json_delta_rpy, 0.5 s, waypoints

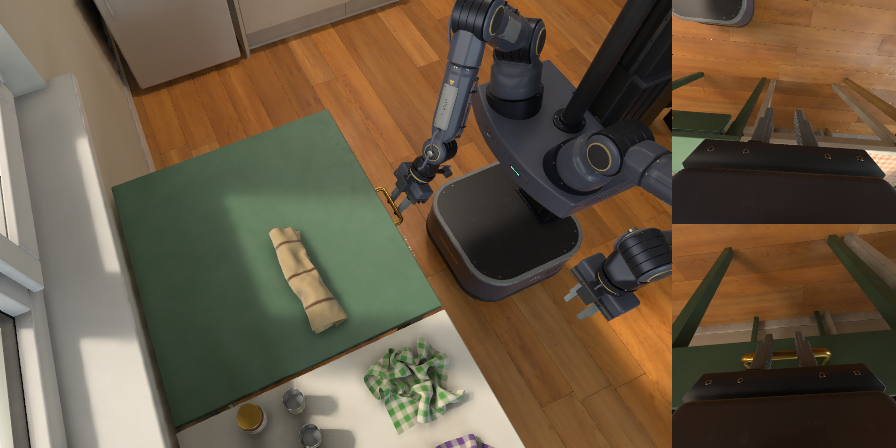R 517 -2 707, 48 0 -88, 0 100 0, 30. L 373 471 932, 11 -1 -99, 0 100 -1, 30. Base. Camera 920 570 1867, -17 -45 -88, -91 41 -3

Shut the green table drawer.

{"right": {"position": {"x": 14.1, "y": 0.7, "z": 0.2}, "rotation": {"roll": -0.3, "pitch": -1.3, "yaw": 0.1}, "grip": 0.27}, "left": {"position": {"x": 0.0, "y": 0.0, "z": -0.1}}}
